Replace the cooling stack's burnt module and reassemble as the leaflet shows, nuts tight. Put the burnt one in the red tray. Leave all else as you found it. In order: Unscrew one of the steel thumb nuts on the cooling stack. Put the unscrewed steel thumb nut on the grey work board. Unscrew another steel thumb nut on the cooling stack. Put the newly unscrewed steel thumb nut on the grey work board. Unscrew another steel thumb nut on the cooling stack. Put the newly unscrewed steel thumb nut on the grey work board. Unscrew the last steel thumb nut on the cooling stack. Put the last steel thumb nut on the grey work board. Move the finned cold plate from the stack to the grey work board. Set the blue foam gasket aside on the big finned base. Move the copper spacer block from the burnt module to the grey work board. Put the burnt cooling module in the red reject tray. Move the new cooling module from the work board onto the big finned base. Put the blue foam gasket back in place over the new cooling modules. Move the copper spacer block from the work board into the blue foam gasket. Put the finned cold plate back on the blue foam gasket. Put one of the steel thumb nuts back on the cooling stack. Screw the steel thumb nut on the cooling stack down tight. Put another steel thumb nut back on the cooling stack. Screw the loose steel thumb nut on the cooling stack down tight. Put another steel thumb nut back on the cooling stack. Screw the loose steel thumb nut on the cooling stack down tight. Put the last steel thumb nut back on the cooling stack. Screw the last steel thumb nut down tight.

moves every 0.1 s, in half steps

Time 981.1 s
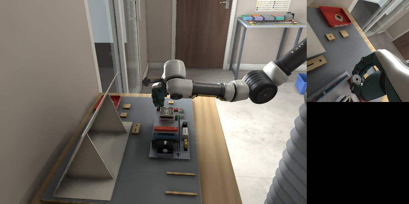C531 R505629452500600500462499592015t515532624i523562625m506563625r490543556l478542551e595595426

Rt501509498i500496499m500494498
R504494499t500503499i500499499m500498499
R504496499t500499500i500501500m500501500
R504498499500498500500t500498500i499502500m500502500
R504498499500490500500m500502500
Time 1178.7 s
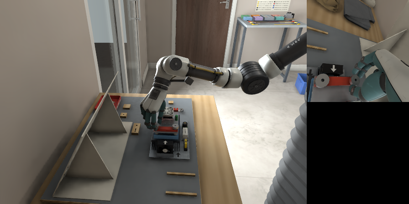C531 R502629419500600500444500417020t515529625i524564626m506564625r490540566l478539559e591590435

R504498497500506500500i500493500m500496500
R504496497500506500500t500500499i500498500m500494500
Rt501507498i499495498m500497498
R502496498500508500500t502519494i498490496m500492496r500501498l501500498
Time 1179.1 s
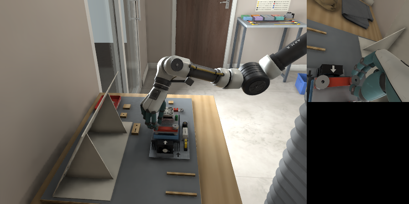C531 R502629418501600500441500419016t515530624i524561626m506561625r490540566l478539559e592591435

R502496500502532500500t503525492i498488496m500491495r500500497
R502496500502556500500l501500497
R502496498500570502500t504523492i498489496r500500497
R502496498500570502500t507524492i498488496m499490496r500500497l501500498
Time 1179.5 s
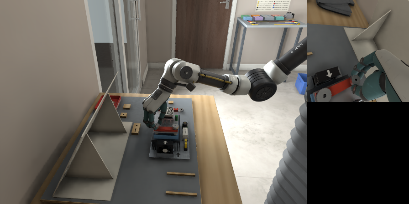C531 R502629419501600500414500449014t510532624i524559625m507561625r490540562l479539556e598597432

R502496498502572502500r500500497l500500498
R502496498502570500500t512526490i497488496m499487494r500500497l500500498
R503496495500572500500t513528488i496486494m499487493l500500498
R501496496500572500500t515529487i496484493r500501497l500501498
